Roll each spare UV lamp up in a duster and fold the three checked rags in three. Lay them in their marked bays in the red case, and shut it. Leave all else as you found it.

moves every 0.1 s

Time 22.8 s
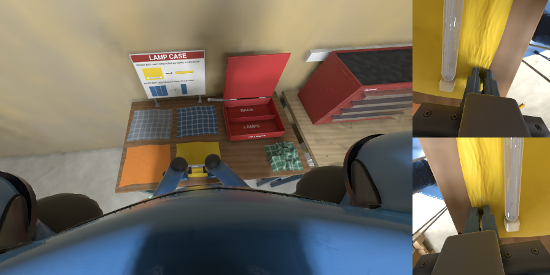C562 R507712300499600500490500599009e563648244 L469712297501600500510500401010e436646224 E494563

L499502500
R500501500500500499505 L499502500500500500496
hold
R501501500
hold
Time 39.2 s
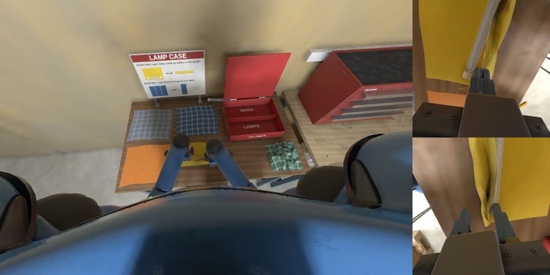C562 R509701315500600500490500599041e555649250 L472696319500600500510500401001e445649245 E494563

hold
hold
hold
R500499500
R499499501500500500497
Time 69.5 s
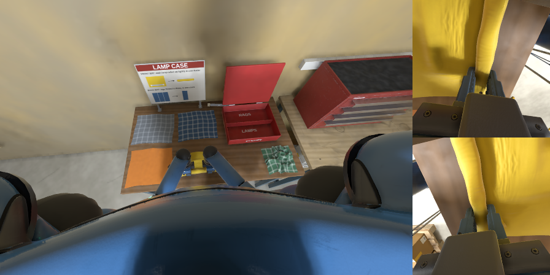C562 R506724308502598482490518598023e551649256 L471724304502598482510482402023e444649241 E494563

R500499501483499498500 L500498502482500499500
R500500501483499498500 L500498501483501499500
R500499501483500498500 L500499501483501498506
R500499501484500498500 L499500502483500498500
R500499501484500498500 L500499502484501498500
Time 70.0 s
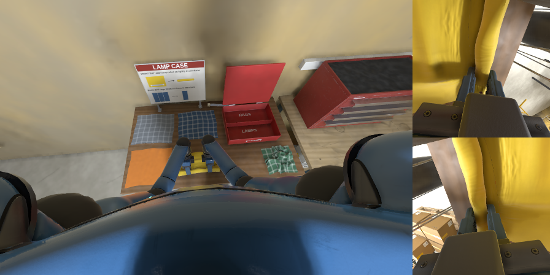C562 R506724309505587451491549587023e541647272 L471723305505587450509450414022e449647260 E494563

R500499501485499498500 L500499501486501498500
R500499501487499498506 L500499501487500499500
R500499501489500499500 L499499501489500499500
R500499500493500500500 L500499501493501499500
hold
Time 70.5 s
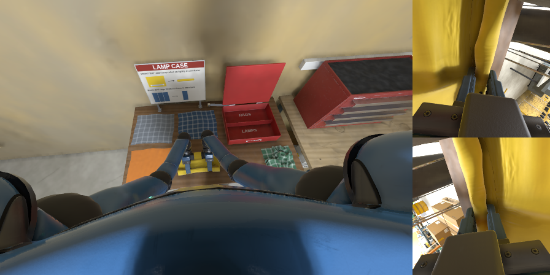C562 R506723309507573432493568573023e535641287 L471723305507573432508432427022e452643276 E494563

R501500499
hold
hold
hold
hold
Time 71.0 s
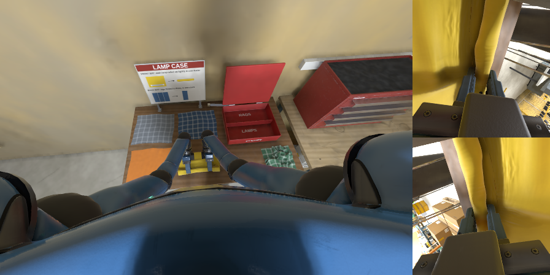C562 R506723309507573432493568573023e535641288 L471723305507573432508432427022e452643276 E494563

R500500500500499500510 L499500500500500500510
R500500500500500500506 L499500500500500500506
hold
L500499500
hold
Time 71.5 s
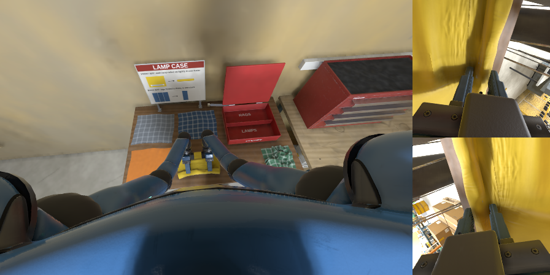C562 R506723310507573432493568573028e534641288 L471723306507573432508432427028e452643277 E494563

hold
R500501500
hold
hold
R500498505500500500507 L500497505501500500508
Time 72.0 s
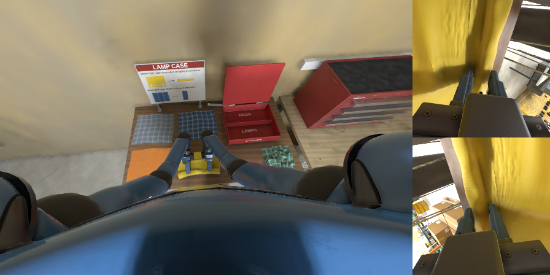C562 R506723309507573432493568573028e535641288 L471723306507573432507432427028e452643277 E494563

R499495510501500500514 L499494510501500500514
R499496510506500500500 L499496509506500500500
R499499506512500501517 L500499505511500501517
R500501500514499502500 L500501500513500502500
R500501497514500502500 L500501497514500501500
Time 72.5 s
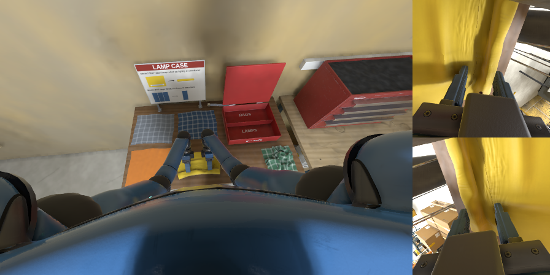C562 R505722312506582444491557582046e538644280 L471722308506582443508443418045e451645269 E494563

R500502496514500501500 L500502496514500501500
R500503497514500501500 L500504498514500502500
R500503499513500501500 L500503499514500502500
R500502499513500502500 L500502499514500501500
R501501499514500502500 L500501499514500501500
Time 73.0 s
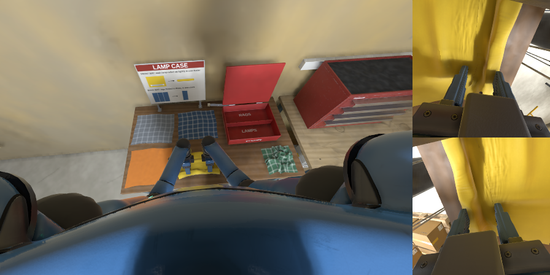C562 R505723312504594467490533594046e545648265 L471723308503594467510467406045e447649252 E494563

R500500498514500501500 L500500499513500501500
R500500499514500501500 L500500499513500501500
R500500499514500502500 L501500499514500502500
R500501500513500502500 L500500499514500502500
R500501500512500501500 L500500500513500501500
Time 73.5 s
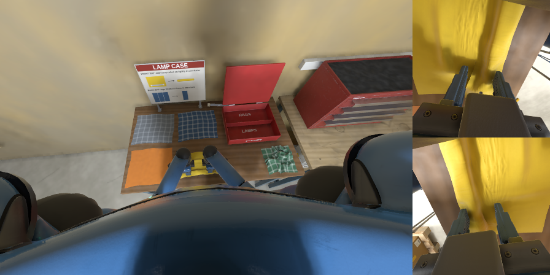C562 R505723312501600493490507599046e553649254 L471723308500600493510493401045e443649239 E494563

R500500500508500501500 L500500500508500500500
hold
hold
hold
R501496498501500500506 L500496499501500500506
